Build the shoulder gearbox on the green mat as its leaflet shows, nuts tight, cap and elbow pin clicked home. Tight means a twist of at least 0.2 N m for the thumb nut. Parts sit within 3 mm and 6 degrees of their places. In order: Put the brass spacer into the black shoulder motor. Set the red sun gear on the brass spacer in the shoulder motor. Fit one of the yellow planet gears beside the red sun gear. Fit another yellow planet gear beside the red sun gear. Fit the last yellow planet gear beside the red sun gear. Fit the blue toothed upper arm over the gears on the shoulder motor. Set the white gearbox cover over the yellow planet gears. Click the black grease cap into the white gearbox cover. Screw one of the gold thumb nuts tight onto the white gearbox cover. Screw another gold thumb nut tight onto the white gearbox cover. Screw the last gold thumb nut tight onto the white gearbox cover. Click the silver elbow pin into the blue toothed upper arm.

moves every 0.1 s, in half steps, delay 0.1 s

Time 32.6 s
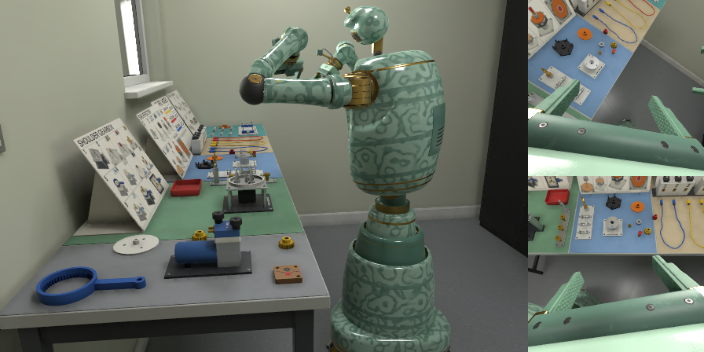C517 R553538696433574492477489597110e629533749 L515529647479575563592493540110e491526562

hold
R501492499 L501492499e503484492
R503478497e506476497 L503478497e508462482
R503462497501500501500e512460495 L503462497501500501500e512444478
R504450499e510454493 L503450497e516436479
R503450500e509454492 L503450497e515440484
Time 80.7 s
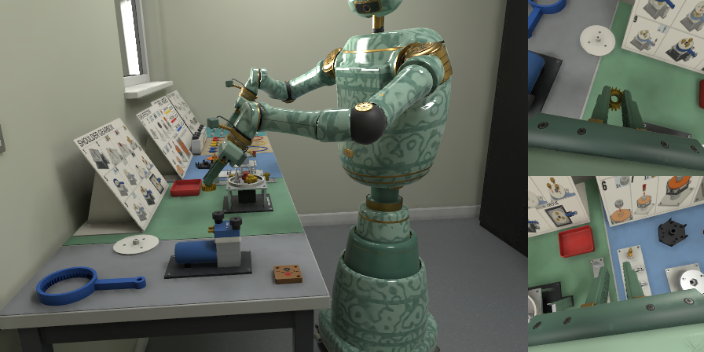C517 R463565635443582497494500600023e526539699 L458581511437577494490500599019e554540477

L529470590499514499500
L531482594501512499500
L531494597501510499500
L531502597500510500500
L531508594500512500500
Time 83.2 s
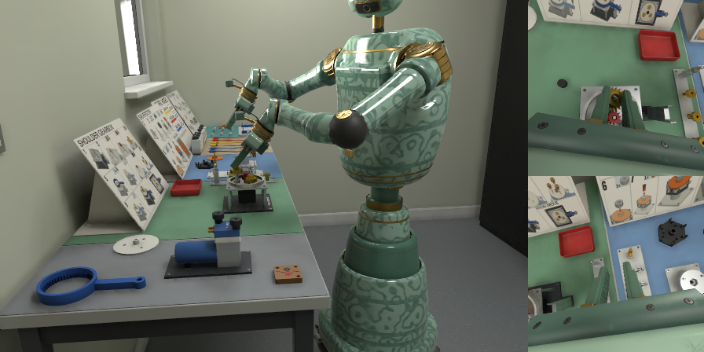C517 R463565635443582497494500600023e526539699 L473584556437577511517501598019e548546490

L500512500
L501510501
L501510499
L501510499
L500510500
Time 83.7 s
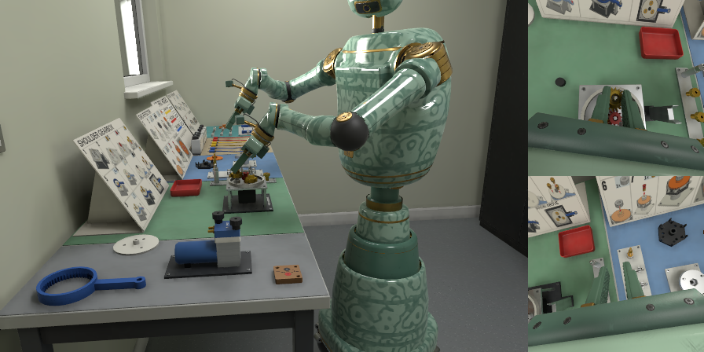C517 R463565635443582497494500600023e526539699 L473588556437577511517501598018e549548490

L500510500
L500510500
L501506499
hold
L500502500
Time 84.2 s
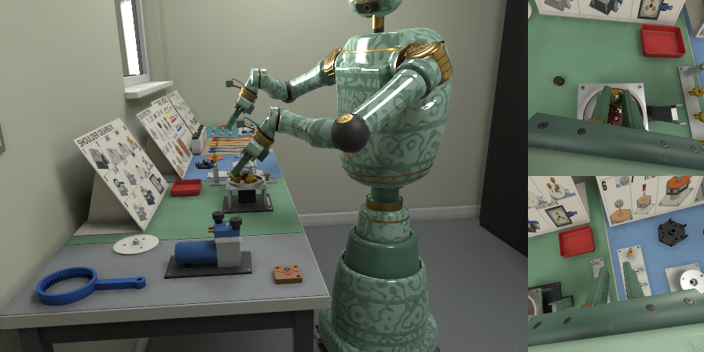C517 R463565635443582497494500600023e526539699 L473590556437577511517501598018e549549491

hold
hold
L500502500500500500511
hold
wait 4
R506510527500508500516 L501474501
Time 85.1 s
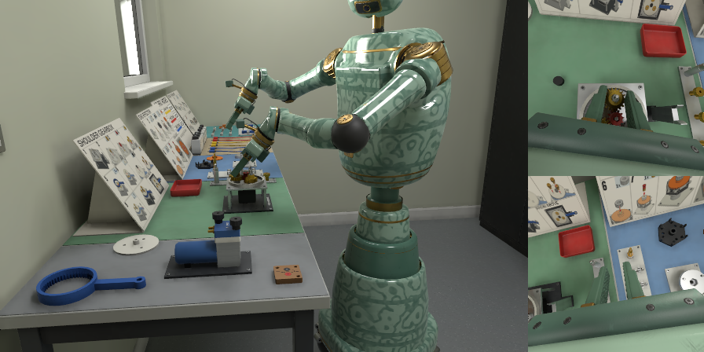C517 R463565635443582497494500600023e526539699 L473590556437577511517501598029e549549491

R511520556500518500500 L503448497
R517530580500524500500 L514438476499494499500
R521536596500528500500 L524442453500488497500
R523536601500530500500 L532444429500482497500e523478451
R522536603500530500500 L540448414500476497500
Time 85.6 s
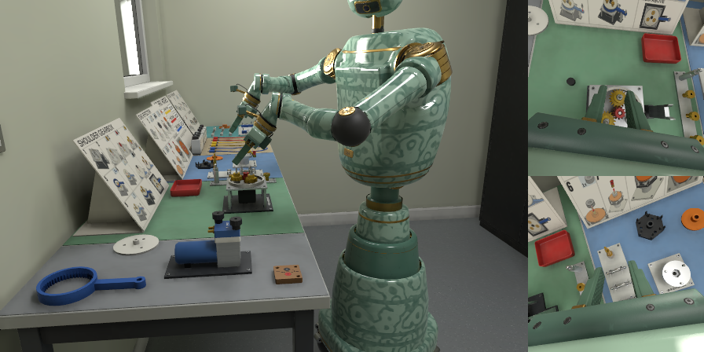C517 R466571652443582507512500599039e536529709 L476578551437577508513500599029e549543486

R522536603500530500500 L544456407502474496500
R523536601500530500500 L546462403500474494500
R523536601501530499500 L549470400499474496500
R523536601501530499500 L550478398500474497500
R523536601500530500500 L550486398502476496500
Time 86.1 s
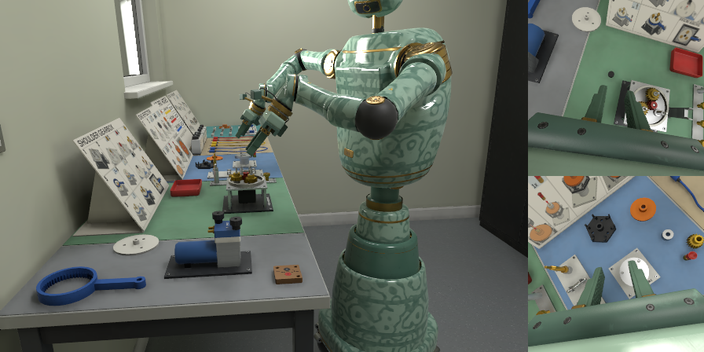C517 R472582680447582523540500592039e544504714 L488566525439579494490500599029e561536469

R523536601503532500500 L549492397500478494500
R525536600503532500500 L550496396499480496500
R525538600501530499500 L552500397500482497500
R525536600501530499500 L552500397500482497500
R524534596501530499500 L550500398500480497500
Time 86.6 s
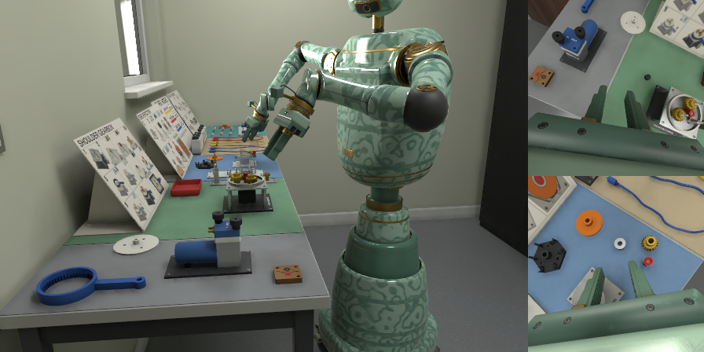C517 R479592707456582537565500576039e546497714 L501564497443580483471500596029e582530455

R520528577503524500500 L549500405500476497500
R515520554501516501500 L544500412500474497500
R509510527500508500500 L535498429500478497500
L527498450500484497500
L514500474
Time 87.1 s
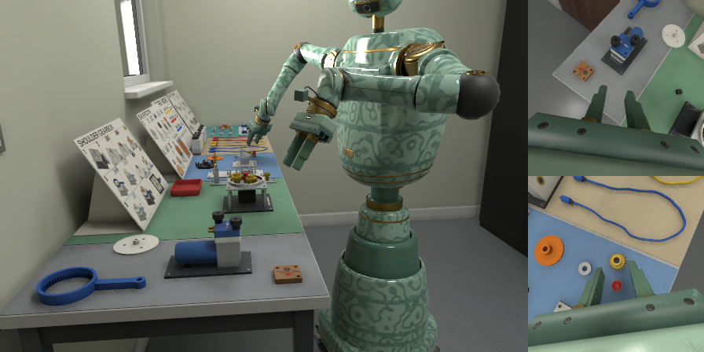C517 R483599726464581545578500562039e546498714 L513564473450582472452500587029e601523449

hold
hold
hold
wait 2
R499498499
hold
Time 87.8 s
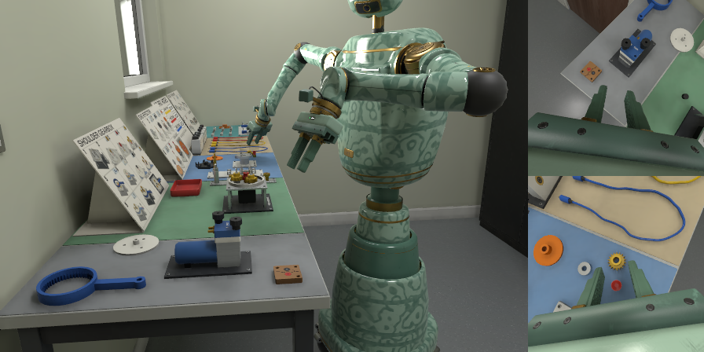C517 R483599725464581546578500562039e546498714 L514564469451582470449501586029e603522449

hold
hold
R491514514
R481530526501502501500
R481536526
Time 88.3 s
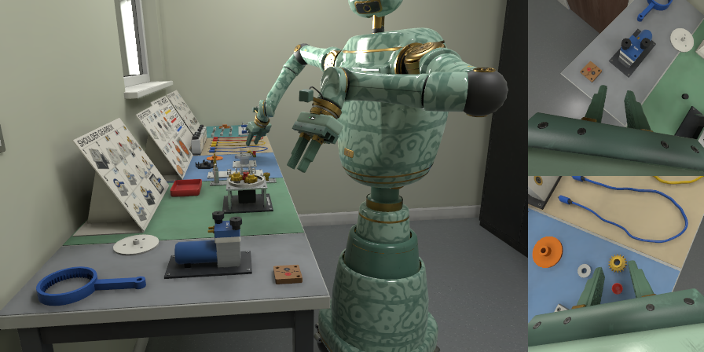C517 R482601727464581546578500562039e546500714 L514564469451582470449501586029e603522449

R485534519
R491528511
R496524507
R498514504
hold
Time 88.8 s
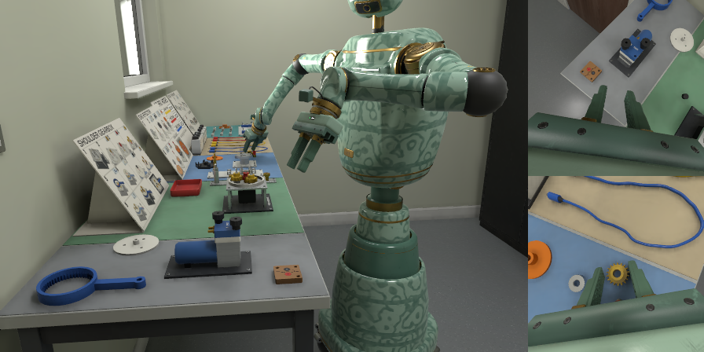C517 R478609731464581546579500561039e545510715 L514564469451582470449501586029e603522449

hold
R501500499500500500461
hold
hold
hold
hold
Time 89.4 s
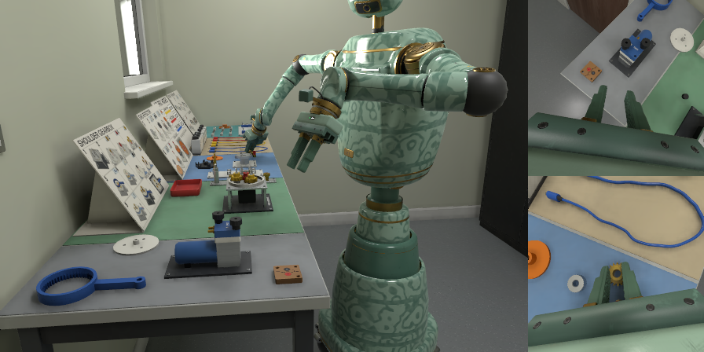C517 R478609731464581546579500561019e545511715 L514564469451582470449501586029e603522449

hold
hold
R500498500
hold
R499494499e507504504
